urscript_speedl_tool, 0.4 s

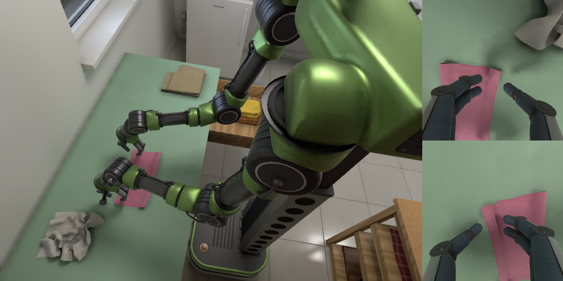R -266 996 620, 5 100 -1, 98 -5 -22, 36, tips 0 -27 146, 12 26 147, -12 26 147. L -296 994 398, 5 100 0, -99 5 9, 36, tips 0 27 145, 12 -26 147, -12 -26 147. Base. Camera 1190, 8 82 57, 100 -9 0

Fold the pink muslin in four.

speedl(in_tool([0.003, -0.003, 0.001, -0.01, 0.00, -0.04]), a=5) # right
rq_move(182) # right
set_thumb([0.000, 0.000, 0.000]) # right
set_index([0.000, 0.000, 0.000]) # right
set_middle([0.000, 0.000, 0.000]) # right
speedl(in_tool([-0.004, 0.003, 0.004, 0.00, 0.01, 0.02]), a=5) # left
rq_move(182) # left
set_thumb([0.000, 0.000, 0.000]) # left
set_index([0.000, 0.000, 0.000]) # left
set_middle([0.000, 0.000, 0.000]) # left
set_base([0.000, 0.000, 0.000])
